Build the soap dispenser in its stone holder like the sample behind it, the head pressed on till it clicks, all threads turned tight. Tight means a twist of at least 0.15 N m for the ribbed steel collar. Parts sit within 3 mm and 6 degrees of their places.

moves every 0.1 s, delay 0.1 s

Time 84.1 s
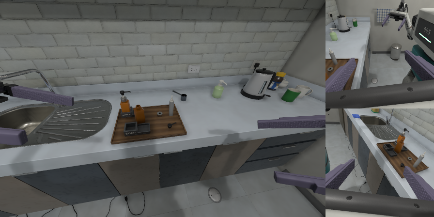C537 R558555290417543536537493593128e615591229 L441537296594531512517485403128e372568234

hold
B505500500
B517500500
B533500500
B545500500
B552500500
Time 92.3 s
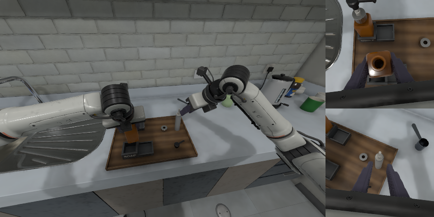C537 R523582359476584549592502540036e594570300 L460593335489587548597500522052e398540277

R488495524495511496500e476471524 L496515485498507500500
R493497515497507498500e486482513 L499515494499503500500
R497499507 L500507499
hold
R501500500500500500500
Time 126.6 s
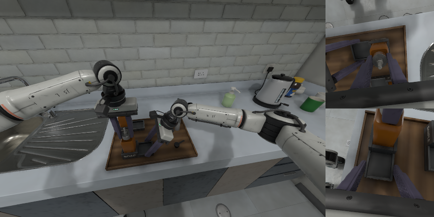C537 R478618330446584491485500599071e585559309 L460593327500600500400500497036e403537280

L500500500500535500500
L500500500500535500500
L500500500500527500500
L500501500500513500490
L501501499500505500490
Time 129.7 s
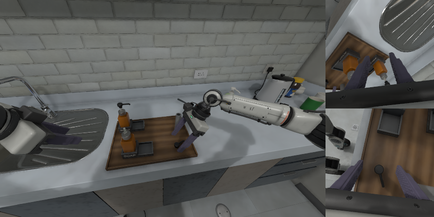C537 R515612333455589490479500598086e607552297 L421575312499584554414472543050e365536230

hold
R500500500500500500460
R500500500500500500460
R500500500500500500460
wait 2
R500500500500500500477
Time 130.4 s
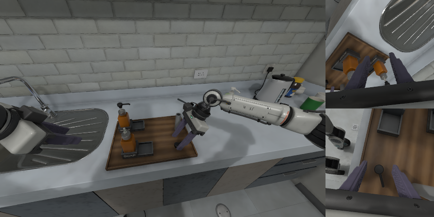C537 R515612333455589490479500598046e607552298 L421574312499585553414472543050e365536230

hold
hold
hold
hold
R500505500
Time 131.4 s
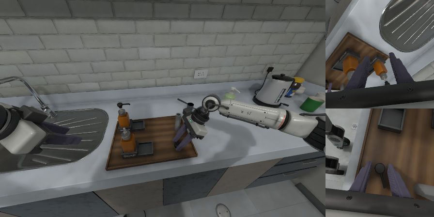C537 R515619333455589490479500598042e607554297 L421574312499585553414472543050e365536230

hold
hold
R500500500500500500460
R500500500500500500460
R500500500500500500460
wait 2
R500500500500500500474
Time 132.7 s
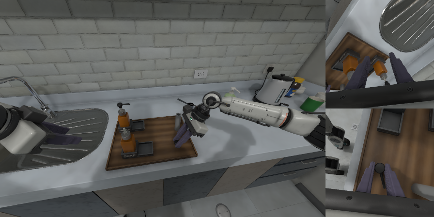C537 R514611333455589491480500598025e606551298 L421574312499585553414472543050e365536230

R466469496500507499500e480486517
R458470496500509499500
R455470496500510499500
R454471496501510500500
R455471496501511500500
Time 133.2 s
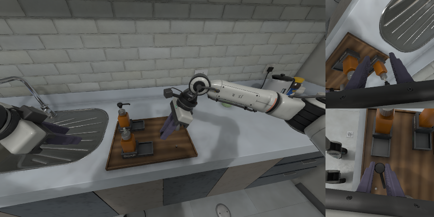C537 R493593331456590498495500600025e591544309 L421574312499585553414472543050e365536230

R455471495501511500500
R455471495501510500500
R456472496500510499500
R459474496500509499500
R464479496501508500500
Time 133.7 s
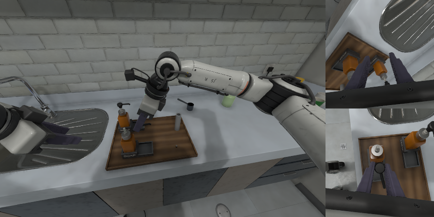C537 R468577328458591507515499599025e567533315 L421574312499585553414472543050e365536230

R476494498501506501500
R487507499500503501500
R495509500
R498503500500500500500
hold
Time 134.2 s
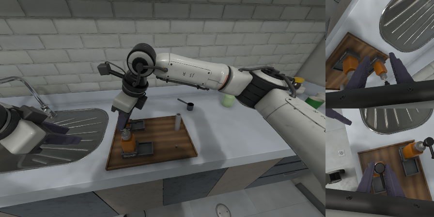C537 R459576327459590511522499598025e560532315 L421574312499585553414472543050e365536230

hold
R501502500
R501504500
R500505500
R500507500
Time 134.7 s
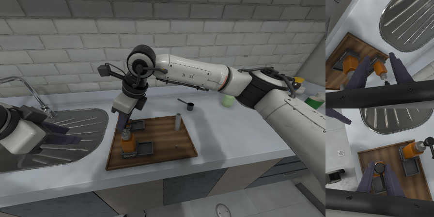C537 R459577327459590511522498598025e560532316 L421574312499585553414472543050e365536230

R500509500
R501510500
R501513500
R501516500
R501519500
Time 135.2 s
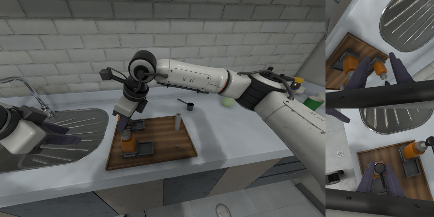C537 R458579328457590512522498598025e561534316 L421574312499585553414472543050e365536230

R501522500
R501522500
R501517499
R501511499
R501504500
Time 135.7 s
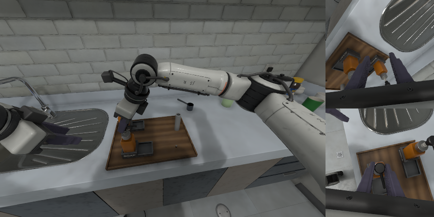C537 R458581328457589512522497597025e561535316 L421574312499585553414472543050e365536231

R501499500
R501496499
R500497500
R500501500
R500503500
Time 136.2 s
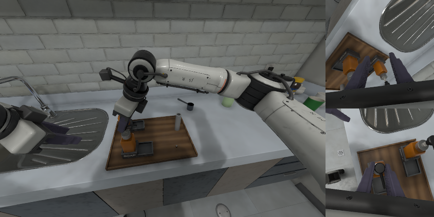C537 R459580327459591511522498598025e560534316 L421574312499585553414472543050e365536230

hold
hold
R500500500500500500525
hold
hold
hold
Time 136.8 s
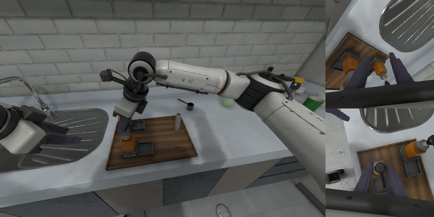C537 R459580327459590511522498598050e560534316 L421574312499585553414472543050e365536230

hold
hold
R501497500
R504484499e503489499
R507469498e505482498
R513458496e507479497
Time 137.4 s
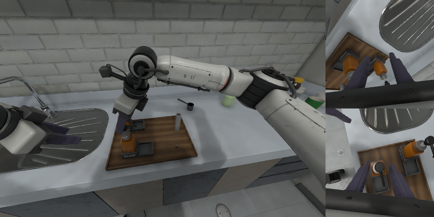C537 R460573327459590511522498598050e561530315 L421575312499585553414472543050e365536230

R517455495e510479496
R517461496e510482496
R515471497e509485496
R508484498
hold
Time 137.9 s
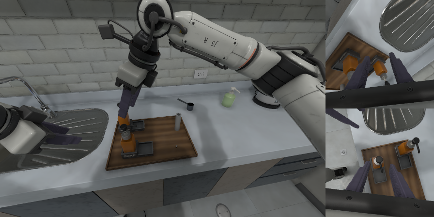C537 R468555325459590511522498598050e566521313 L421574312499585553414472543050e365536230

hold
hold
hold
hold
hold
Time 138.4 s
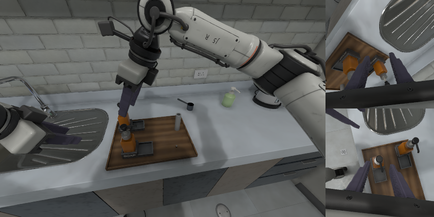C537 R468555325459590511522498598050e566521313 L421574312499585553414472543050e365536230

hold
hold
hold
hold
hold
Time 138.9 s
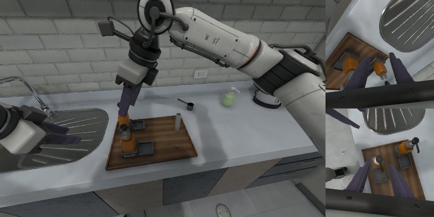C537 R468555325459590511522498598050e566521313 L421574312499585553414472543050e365536230

done
